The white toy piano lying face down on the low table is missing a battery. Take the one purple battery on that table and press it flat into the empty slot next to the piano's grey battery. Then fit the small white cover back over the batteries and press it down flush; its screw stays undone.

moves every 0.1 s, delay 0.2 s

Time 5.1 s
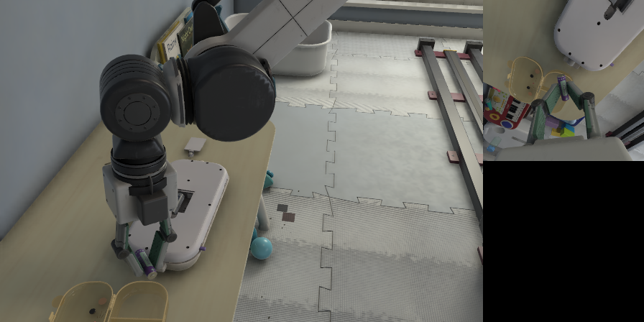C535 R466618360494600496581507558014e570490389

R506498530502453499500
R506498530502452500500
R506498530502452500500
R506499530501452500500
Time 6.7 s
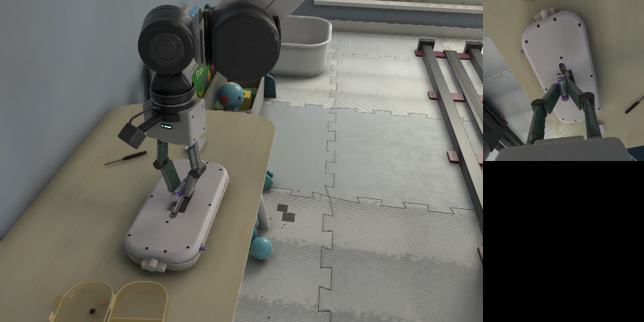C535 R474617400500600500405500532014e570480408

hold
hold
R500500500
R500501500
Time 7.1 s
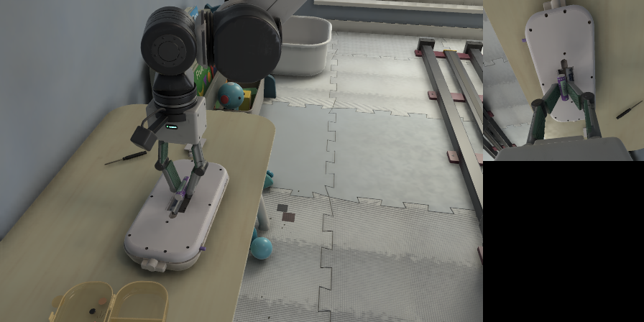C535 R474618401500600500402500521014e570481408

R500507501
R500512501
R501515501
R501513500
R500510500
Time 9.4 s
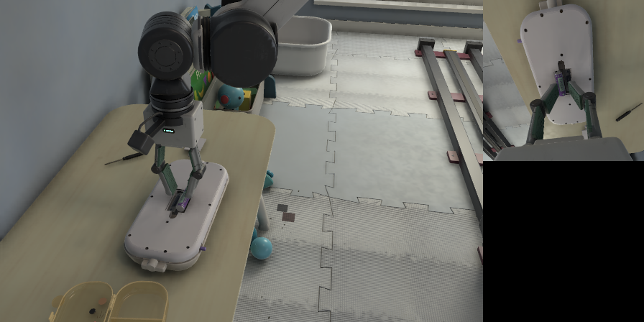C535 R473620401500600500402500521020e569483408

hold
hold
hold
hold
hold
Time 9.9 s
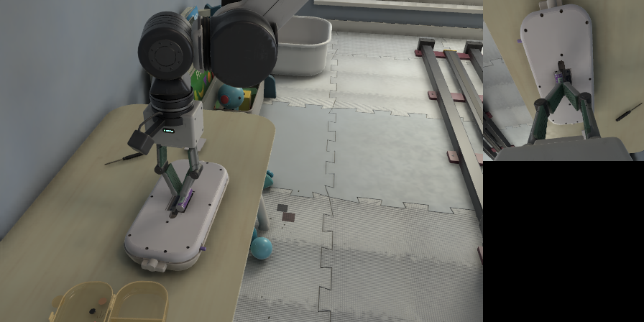C535 R473620401500600500402500521000e569483408

R500502500
R500504500
R500507500
R500508500
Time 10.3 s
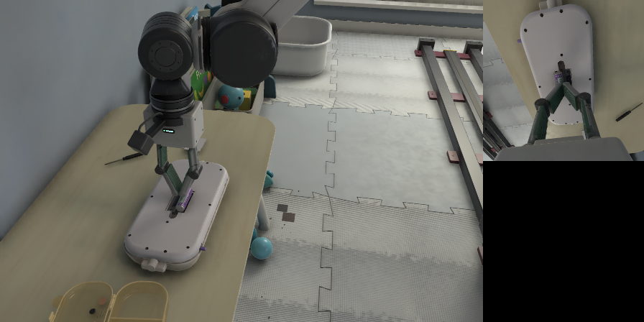C535 R473620401500600500402500521000e569483408

R500509500
R500509500
R500510500
R501511499
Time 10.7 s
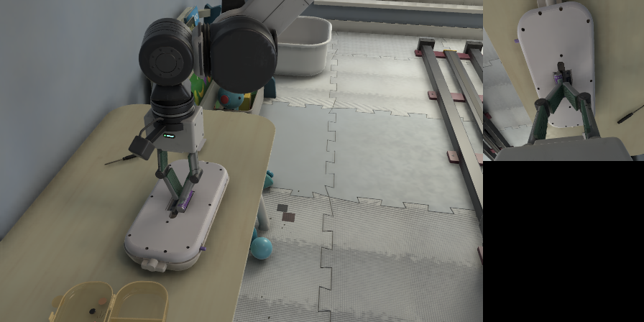C535 R473622402500600500402500521000e569485408

R501513499
R500514499
R500512499
hold
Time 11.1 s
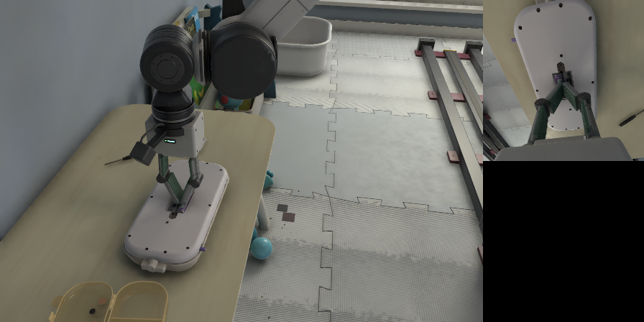C535 R473625402500600500402500521000e568487408

hold
R500494501
R500481507
R500474528498499501500
R500476550497499501500
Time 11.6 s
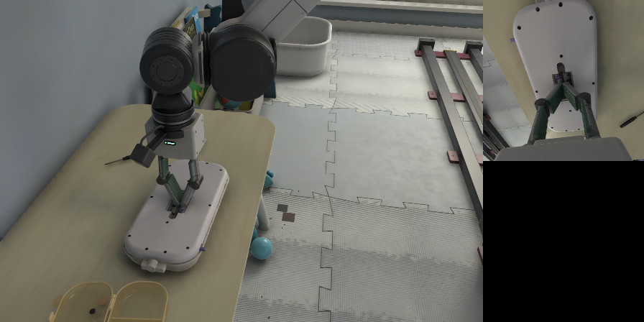C535 R473623402500600500402500521000e568486409

R500486567496499501500
R501494574497499501523
R501498576497499501500
R501501576497499501540
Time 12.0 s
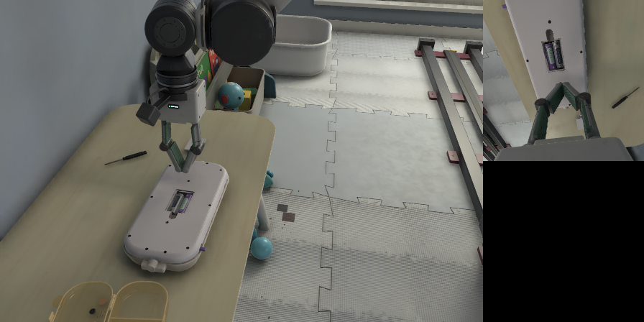C535 R473617418499600497402500520000e570481416

R501506575496499501534
R501512571496499501500
R501520553497499501500
R500524533
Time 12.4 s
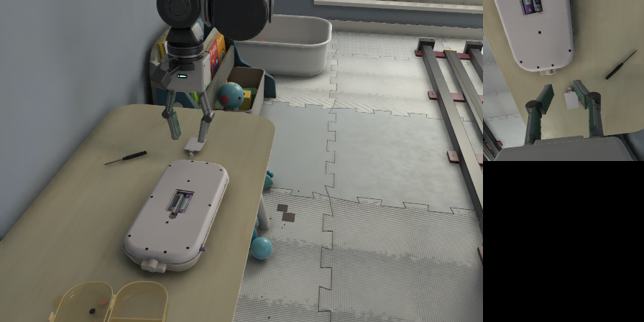C535 R473619447498600492402500518046e570484435

R500519515499499501500
R500511506
hold
hold
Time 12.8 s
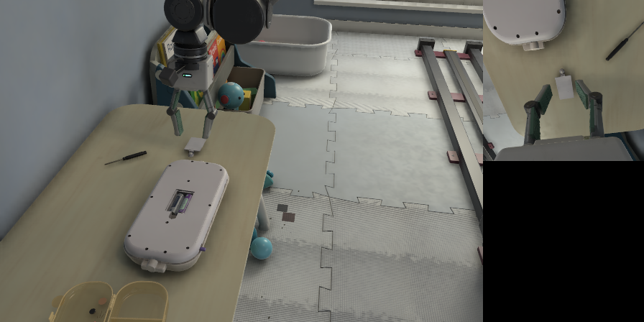C535 R473625456497599489402499517046e570490440

hold
R500509501
R500517501500500499500
R500520501
R500517501
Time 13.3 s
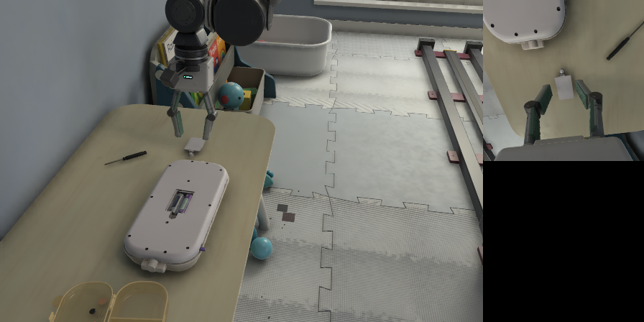C535 R473626456497599490401499517046e569491440

R500513501
R500509500
R500506500
hold
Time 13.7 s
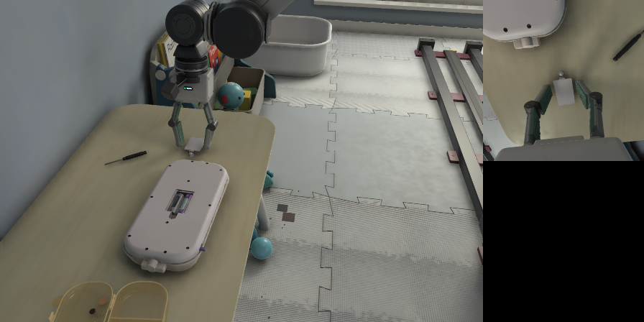C535 R473633456498599490401500517046e568497441

hold
R500501500500500500490
R500501500500500500490
R500501500500500500490
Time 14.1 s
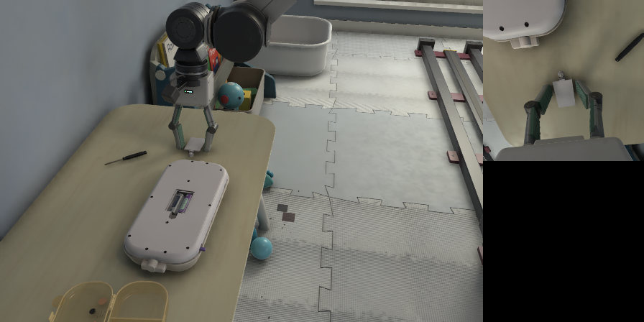C535 R473633456498599490401500517046e568497441

R500501500500500500462
hold
hold
hold
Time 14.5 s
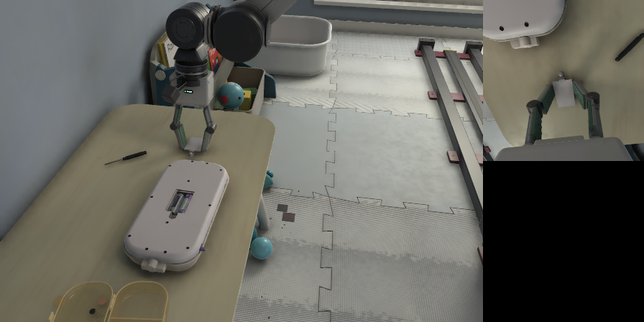C535 R473633456498599490401500517035e568497441

hold
R500498500
R500487500
R500473498
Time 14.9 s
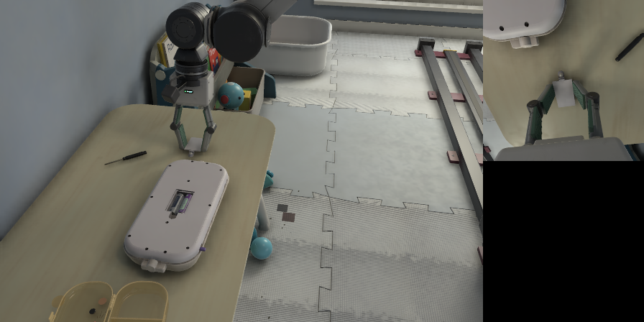C535 R473633456498599490401500517034e568497441

R499459488501500500500
R499453474502501500500
R499462457503501499500
R499476444503501499500
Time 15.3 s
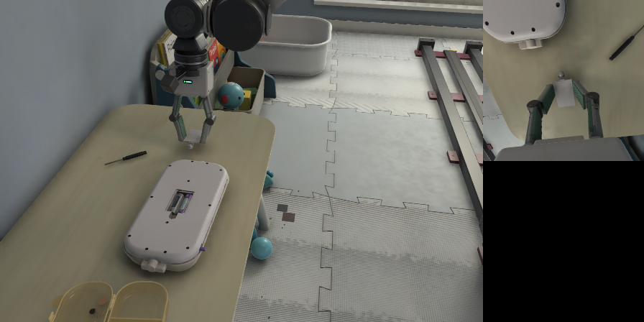C535 R473626455498599490401500517034e569491440

R498490435503501499500
R498496432503501499500
R498499431503501499500
R498500431503501499500
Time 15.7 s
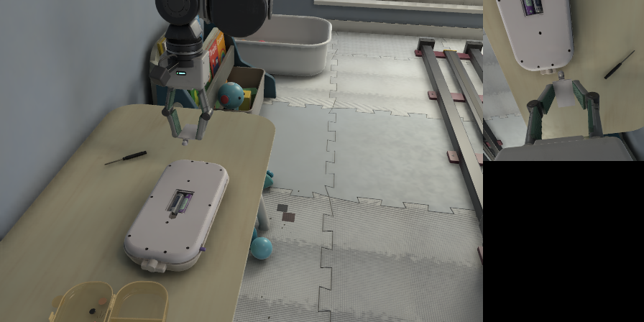C535 R473616438499600494402500518034e571481429

R498501431503501500500
R498502433503501500500
R499505444
R499507459
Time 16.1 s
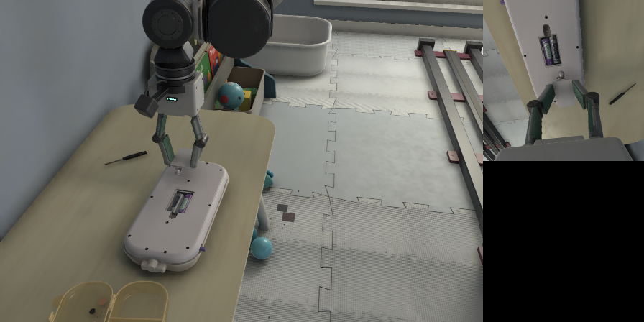C535 R472616415500600498402500520034e570480416

R500506477
R500503490
R500501497500500499500
hold
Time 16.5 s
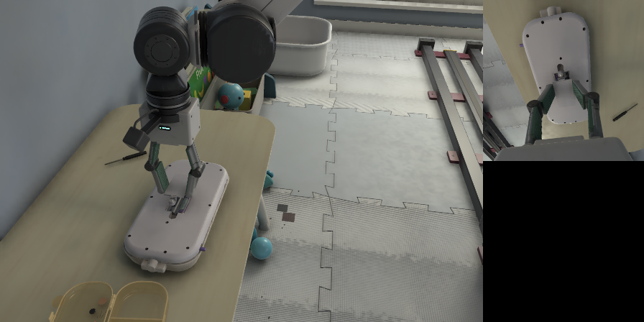C535 R472618399500600500402500520034e570482407

hold
hold
R500506500
R500512500
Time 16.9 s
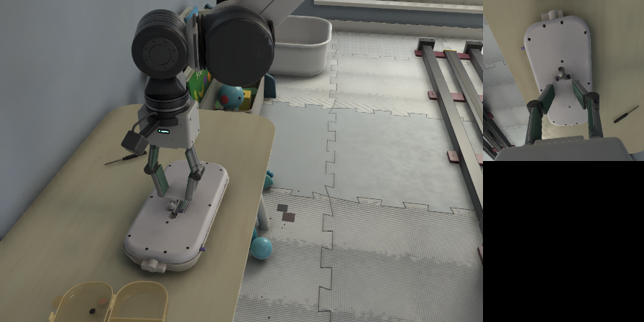C535 R472618398500600500402501520034e569483407

R500515500
R500513500
R500510500
R500507500
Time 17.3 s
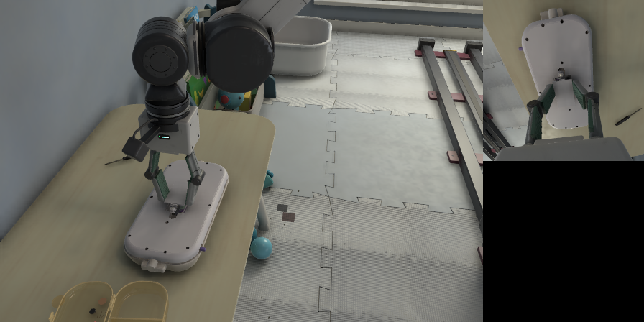C535 R472621398500600500402501520034e569485407

R500504500
R500502500500500501510
R500500500500500500506
hold
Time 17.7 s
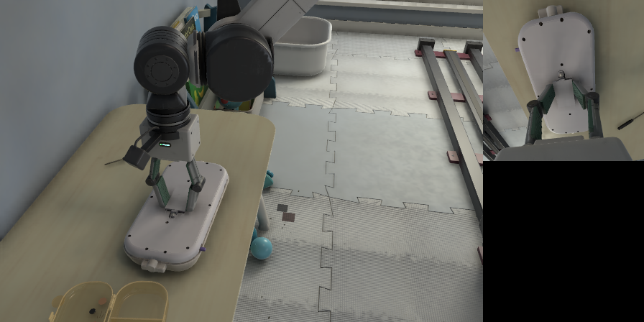C535 R472624398500600500402501520034e568487407

hold
hold
R500495502
R501490504
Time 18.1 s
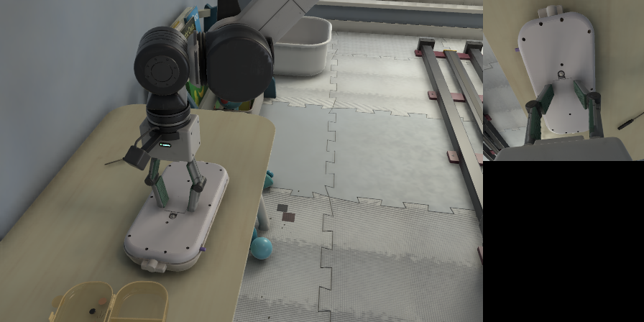C535 R472624398500600500402500520040e568487407

R501490504
hold
hold
hold
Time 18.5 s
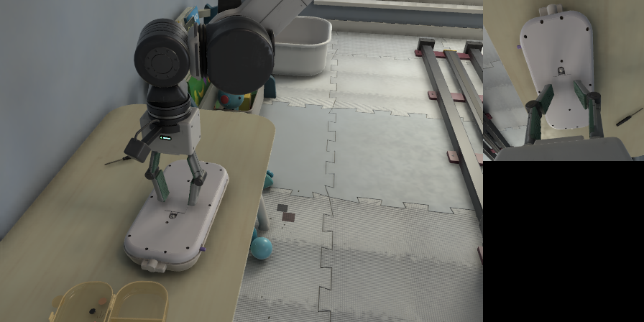C535 R472621399500600500402501520040e569485407

hold
R500500501500500500460
hold
hold
hold
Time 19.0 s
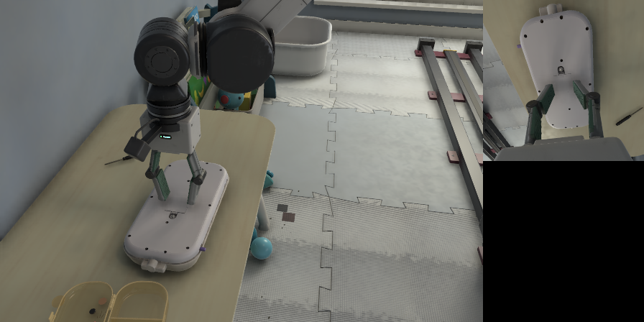C535 R472621399500600500402501520033e569485407

hold
hold
R500502500
R500507500
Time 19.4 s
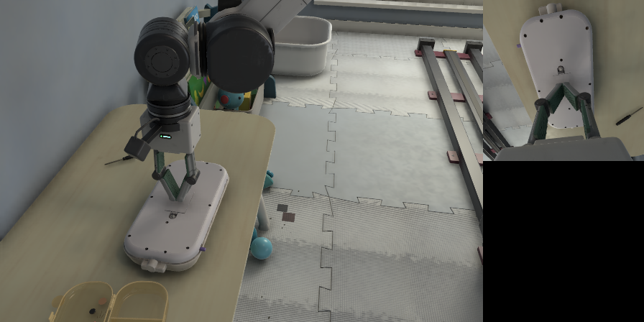C535 R472621399500600500402501520000e569485407

R500510500
R500510500
R500508500
R500507500
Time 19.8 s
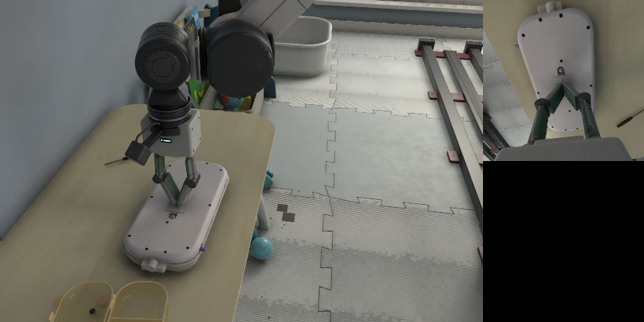C535 R472623399500600500402501520000e568486407

R500508500
R500510500
R500510500
hold
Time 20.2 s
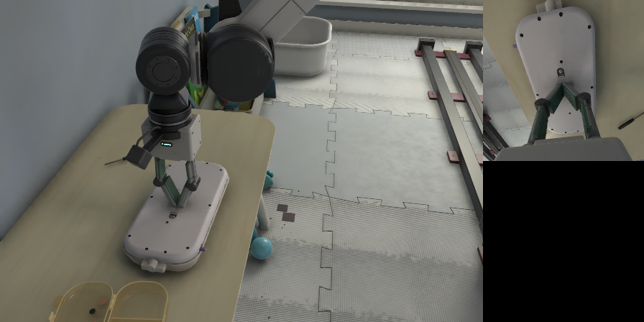C535 R472624399500600500402500520000e568488407

hold
R500498500
R501485500
R505468500
R511453501500500501540
R521450501
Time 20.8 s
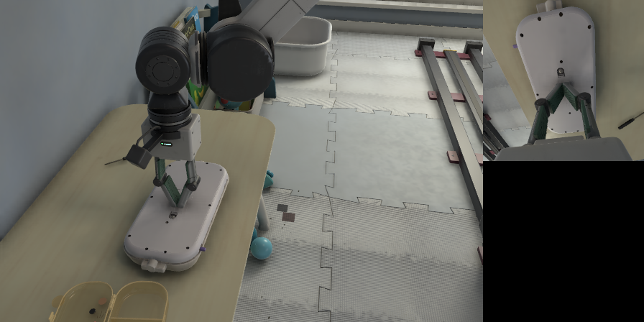C535 R472622399500600500402501520000e569484407

R530453502500500500540
R537457503500500500540
R540461503500500499540
R536468503500500499540
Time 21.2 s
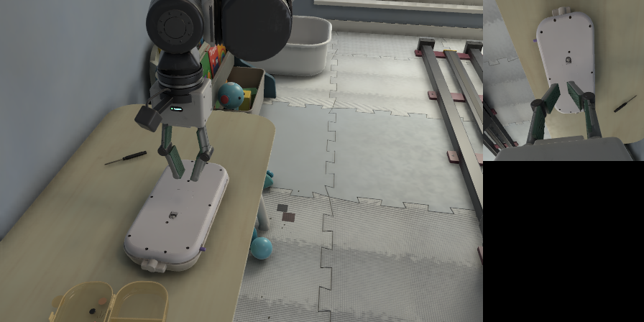C535 R480606400500600500402500520030e577466408

R527476502500500499529
R516486501
hold
hold
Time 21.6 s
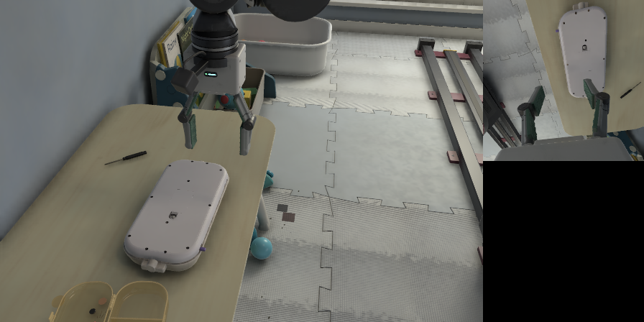C535 R490596401500600500402500520080e583456408

hold
hold
hold
hold
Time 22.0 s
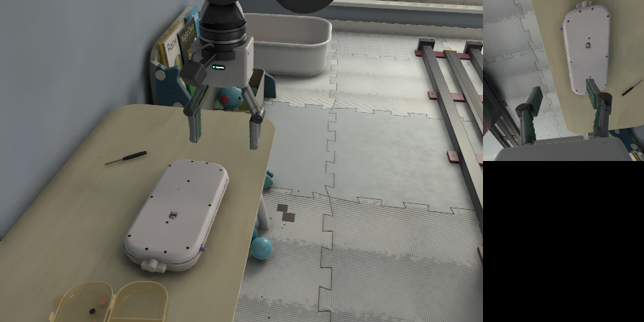C535 R492594401500600500402500520080e584454409

hold
hold
hold
hold
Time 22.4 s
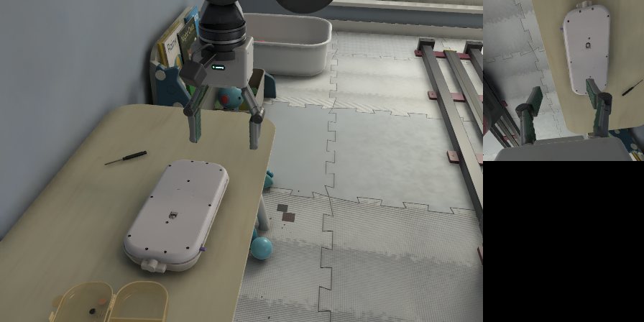C535 R492594401500600500402500520080e584454409

hold
hold
hold
hold
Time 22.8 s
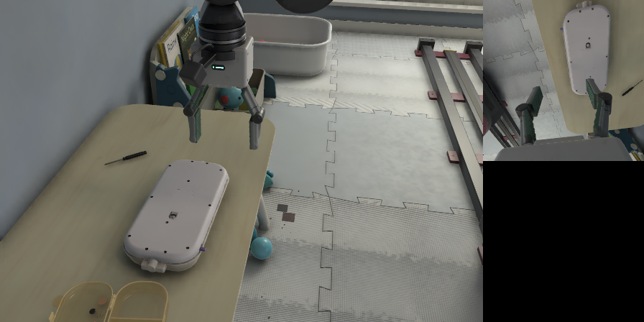C535 R492594401500600500402500520080e584454409

done
